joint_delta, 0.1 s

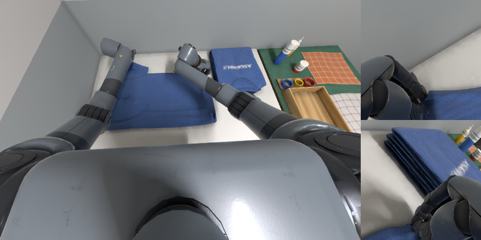R joints 42 14 -47 63 5 -99 112, 642 -161 32, 1 -2 -100, 34 -94 2, 0, tips 18 48 120, 24 55 124, 6 58 124, -13 52 121. L joints 36 19 -15 60 9 -57 30, 734 285 49, 2 0 -100, -98 -20 -2, 0, tips 16 -43 122, 24 -58 124, 6 -57 124, -13 -53 121. Torso joints 701. Base. Head -3 69. Camera 105 -3 630, 36 -2 -93, -6 -100 0

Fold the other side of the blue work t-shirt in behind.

R496504505520498485496500t504522488i499483492m500490495r500500500 L486506508548501464497500t505472485i498519491m500509496r500499500 B500500500
